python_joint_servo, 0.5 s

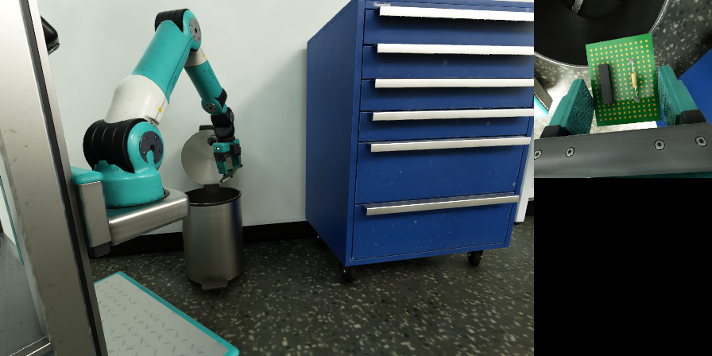R joints -22 34 105 3 33 108, 682 68 460, 13 1 -99, 99 3 13, 69. Torso joints 189. Camera -14 -613 636, 79 57 -22, 58 -81 -3
arm.servo_j([-0.378, 0.599, 1.831, 0.046, 0.581, 1.887])
arm.gripper.move(0.069)
torso.move(0.189)

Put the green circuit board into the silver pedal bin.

arm.servo_j([-0.527, 0.723, 1.700, 0.144, 0.706, 1.931])
arm.gripper.move(0.059)
